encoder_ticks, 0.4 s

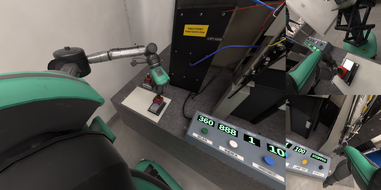R joints 25 120 -17 126 93 -41 36, 456 -360 991, 0 0 -100, 100 0 0, 96, tips 15 -12 123, 21 106 124, 4 106 125, -13 107 122, -28 104 102. L joints 88 72 -88 94 122 -81 -93, 436 303 851, 0 2 -100, 34 94 2, 3, tips 15 -38 124, 24 -57 125, 6 -55 126, -10 -42 56, -22 -42 51. Torso joints 208. Base. Head 45 41. Camera 132 60 1256, 42 54 -73, 70 -71 -12
2334,3416,1852,3479,3108,1577,2453,96,15,-12,123,21,106,124,4,106,125,-13,107,122,-28,104,102,3053,2867,1042,3120,3440,1122,992,3,15,-38,124,24,-57,125,6,-55,126,-10,-42,56,-22,-42,51,208,0,0,2048,2560,2512

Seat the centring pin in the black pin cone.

2334,3416,1852,3479,3108,1578,2453,96,15,-12,123,21,106,124,4,106,125,-13,107,122,-28,104,102,3037,2880,1043,3120,3451,1145,957,0,16,-46,122,23,-52,123,6,-52,124,-11,-42,56,-22,-42,51,208,0,0,2048,2559,2511
